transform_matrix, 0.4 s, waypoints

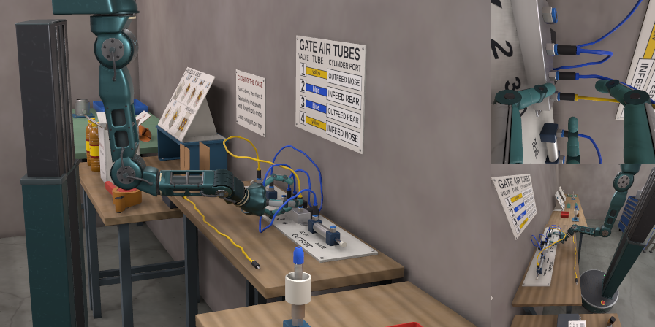R 561 98 82, 94 33 -6, 21 -44 87, 75, tips 0 -41 150, 42 24 153, -42 24 152. Base. Camera 398 -2044 697, 1 97 -23, 100 -1 -1
matrix: -0.261 0.207 0.943 0.561 0.836 -0.440 0.328 0.098 0.482 0.874 -0.058 0.082; gripper: 0.075; thumb: 0.000 -0.041 0.150; index: 0.042 0.024 0.153; middle: -0.042 0.024 0.152
base: 0.000 0.000 0.000

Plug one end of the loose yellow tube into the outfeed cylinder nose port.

matrix: -0.233 0.212 0.949 0.497 0.845 -0.438 0.306 0.056 0.480 0.874 -0.077 0.081; gripper: 0.080; thumb: 0.000 -0.049 0.153; index: 0.041 0.024 0.153; middle: -0.041 0.024 0.152
